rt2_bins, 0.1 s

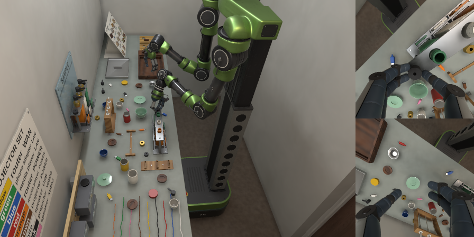R 404 -375 276, 1 0 -100, -58 82 0, 53, tips 0 -36 145, 12 35 147, -12 35 146. L 369 -84 151, -4 -3 -100, 72 70 -5, 23, tips 0 22 145, 12 -18 147, -12 -17 146. Base. Camera 465 1187 1288, -13 -71 -69, -99 12 7

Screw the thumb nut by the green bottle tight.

0 128 128 128 128 128 128 147 128 128 128 128 128 128 128 128 128 128 128 128 128 129 89 249 128 118 122 128 135 124 128 136 125 128 128 128
